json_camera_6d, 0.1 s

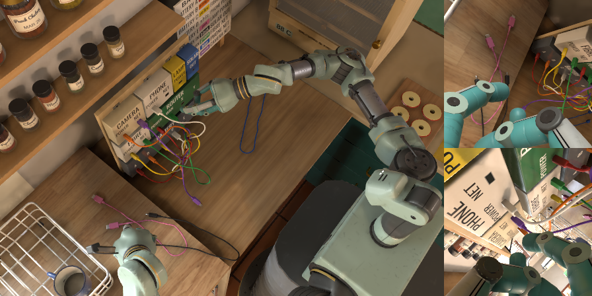R -99 -114 1198, -92 27 28, 25 96 -10, 21, tips 0 28 102, 12 7 147, -12 7 146. L -222 203 1051, -30 -17 94, -32 -91 -27, 28, tips 0 -29 102, 16 -9 146, -16 -10 147. Base. Camera 1333, 2 -45 -89
{"right": {"position": [-0.099, -0.114, 1.198], "rotation": [0.295, 0.026, 0.955, 0.253, 0.962, -0.104], "gripper": 0.021, "thumb": [0.000, 0.028, 0.102], "index": [0.012, 0.007, 0.147], "middle": [-0.012, 0.007, 0.146]}, "left": {"position": [-0.222, 0.203, 1.051], "rotation": [-0.899, 0.382, -0.216, -0.322, -0.908, -0.268], "gripper": 0.028, "thumb": [0.000, -0.029, 0.102], "index": [0.016, -0.009, 0.146], "middle": [-0.016, -0.010, 0.147]}, "base": [0.000, 0.000, 0.000]}

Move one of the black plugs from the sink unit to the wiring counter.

{"right": {"position": [-0.083, -0.102, 1.181], "rotation": [0.379, -0.162, 0.911, 0.338, 0.941, 0.027], "gripper": 0.021, "thumb": [0.000, 0.027, 0.100], "index": [0.012, 0.007, 0.147], "middle": [-0.012, 0.006, 0.146]}, "left": {"position": [-0.222, 0.203, 1.051], "rotation": [-0.899, 0.382, -0.216, -0.321, -0.908, -0.268], "gripper": 0.028, "thumb": [0.000, -0.029, 0.102], "index": [0.017, -0.009, 0.147], "middle": [-0.016, -0.009, 0.147]}, "base": [0.000, 0.000, 0.000]}
